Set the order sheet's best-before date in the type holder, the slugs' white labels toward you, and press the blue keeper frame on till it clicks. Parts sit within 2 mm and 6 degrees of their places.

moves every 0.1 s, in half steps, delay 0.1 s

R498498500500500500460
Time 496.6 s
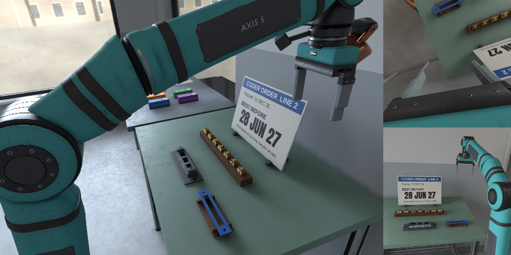C527 R563550363500600500481500598110

R496500501500502500460
R493504507500506500460
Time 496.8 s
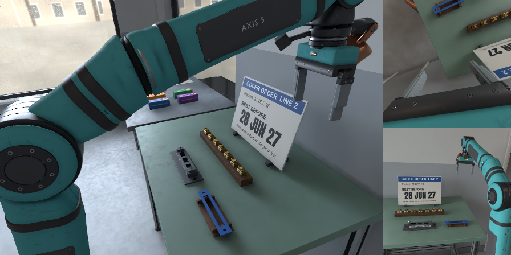C527 R563551363500600500481500598072

R484516521500520500460
R471534539500536500471
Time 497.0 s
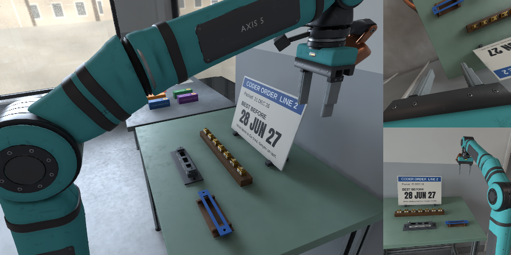C527 R562551364500600500485500599044

R454558564500556500500
R440578585500570500500
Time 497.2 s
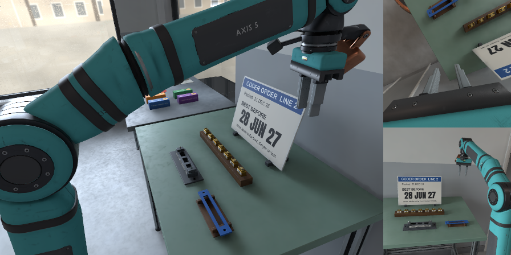C527 R559556369500600500499500600036

R431592600500580498500
R427598608500584498500
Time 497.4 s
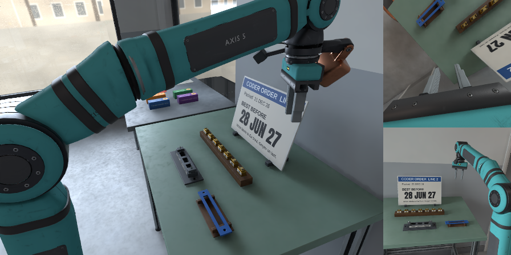C527 R554564377500600499522501598036

R424602609502586500500
R425604610502586499500
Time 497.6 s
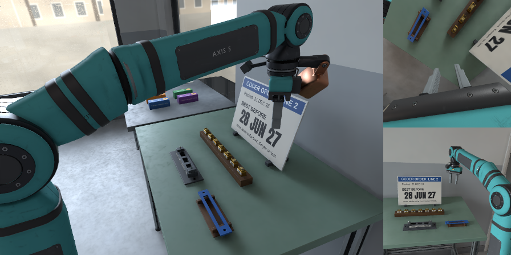C527 R548572387500600499546501589036

R423604609502586499500
R425602610502586499500
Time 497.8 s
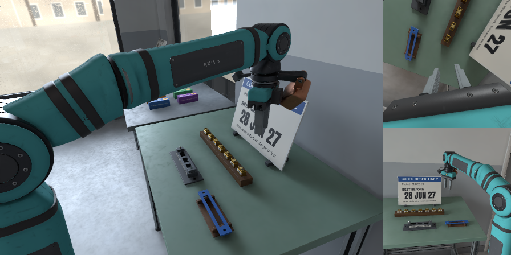C527 R541582396500600499567500575036

R430602602503582500500
R441600589502574501500
